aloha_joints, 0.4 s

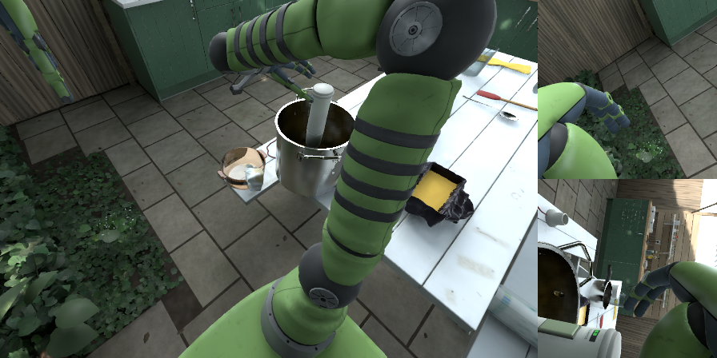R joints -23 4 -24 113 -85 92 49, 414 -536 740, -63 -60 -50, 67 -74 4, 108, tips 16 -21 143, 23 103 144, 6 103 144. L joints -46 20 5 72 -42 79 48, 520 -33 896, 0 0 -100, -100 0 0, 118, tips 15 27 141, 23 -110 144, 6 -110 144. Torso joints 391. Camera 29 -51 1088, 47 -41 -78, -66 -75 0
[-0.807, 0.341, 0.084, 1.255, -0.737, 1.385, 0.846, 1.00, 0.015, 0.027, 0.141, 0.023, -0.110, 0.144, 0.006, -0.110, 0.144, -0.401, 0.067, -0.417, 1.964, -1.477, 1.614, 0.863, 0.92, 0.016, -0.021, 0.143, 0.023, 0.103, 0.144, 0.006, 0.103, 0.144, 0.391]

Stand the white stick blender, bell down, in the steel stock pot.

[-0.807, 0.340, 0.084, 1.255, -0.737, 1.385, 0.846, 1.00, 0.015, 0.027, 0.141, 0.023, -0.110, 0.144, 0.006, -0.110, 0.144, -0.435, 0.106, -0.380, 1.836, -1.444, 1.686, 0.776, 0.91, 0.015, -0.020, 0.143, 0.023, 0.102, 0.144, 0.006, 0.103, 0.143, 0.391]
